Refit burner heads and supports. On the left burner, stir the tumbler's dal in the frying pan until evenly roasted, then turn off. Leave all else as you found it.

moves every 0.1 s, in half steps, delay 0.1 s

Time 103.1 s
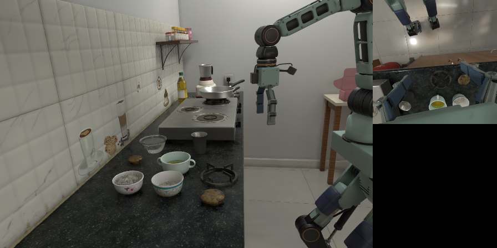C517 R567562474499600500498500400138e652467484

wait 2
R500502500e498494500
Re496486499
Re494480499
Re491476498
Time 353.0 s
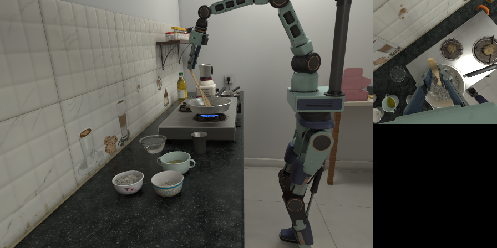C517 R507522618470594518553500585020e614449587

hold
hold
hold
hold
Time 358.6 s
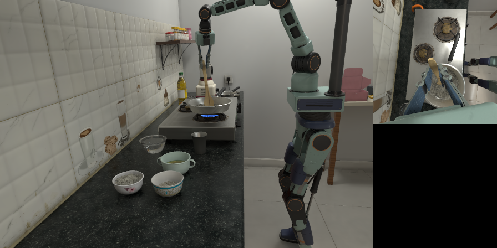C517 R525523630495594533599501514020e613450583

hold
hold
hold
hold
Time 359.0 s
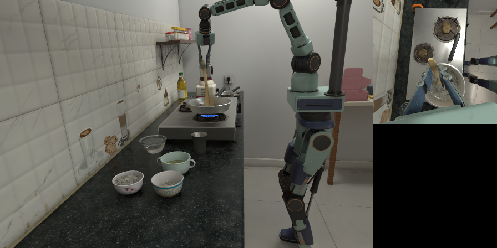C517 R525523630495594533599501514020e613450583

hold
hold
hold
R515496515507506495500
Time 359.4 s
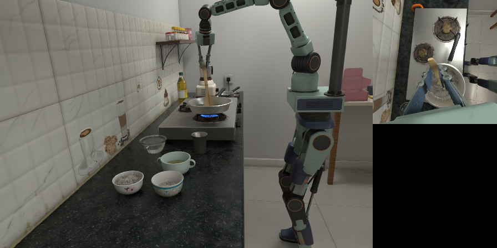C517 R525523630495594533599501514020e613450583

R532492526513510488500
R545496514507510484500
R548506491497510482500
R541514468487510484500
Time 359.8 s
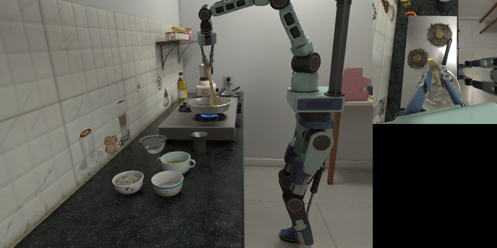C517 R532523633505593537599492508020e613450582

R527520454481510490500e497502497
R511522448478512498500
R494520448478512505500
R474516459484512513500
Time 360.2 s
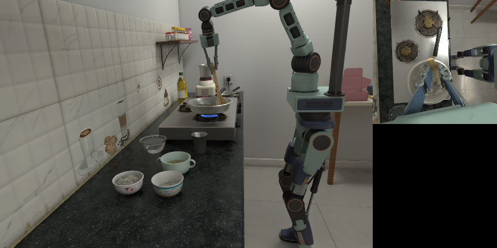C517 R537527623512596524599488501020e612450582

R461512473489512520500
R455506486494512522500
R453500502501510523500
R455496516507510523500
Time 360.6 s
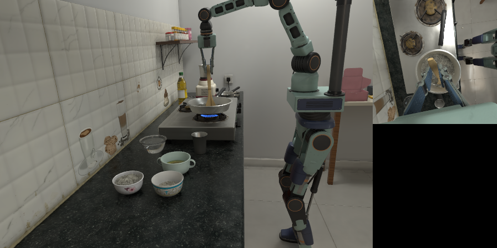C517 R528529618500599516600501493020e612450583

R462490529513512521500
R474486541517512515500
R484482550520512511500e498504484
R499480550521512504500
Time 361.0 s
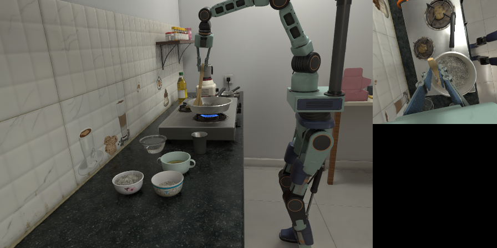C517 R521527625489596526598515485020e612450582

R514480550523512499500
R526482548521510494500
R536482541519510488500
R545484531515512483500
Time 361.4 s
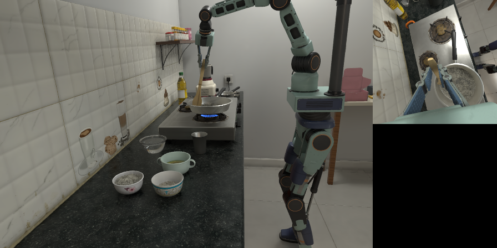C517 R525522635493591541597516480020e612451579

R550488521512512482500
R554492510507512480500
R556496501502512478500
R555500486495512478500
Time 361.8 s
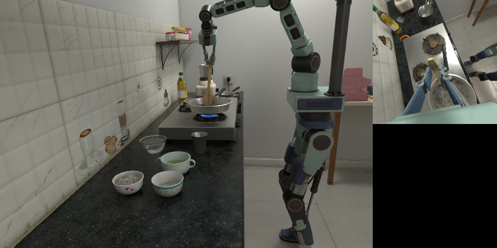C517 R536520639510587548596505472020e612451577

R550502475490512480500e497504497
R544506465485512485500e499502498
R534510456482512488500e499500503
R523514450480512493500e500500504
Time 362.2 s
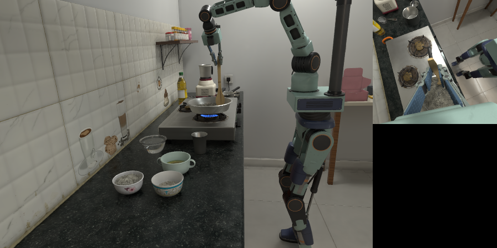C517 R546521633524589539593490465020e612452577

R513516447480510498500e502498504
R502518447479512502500e502498506
R490518450480512508500e500498506
R476518456482512514500
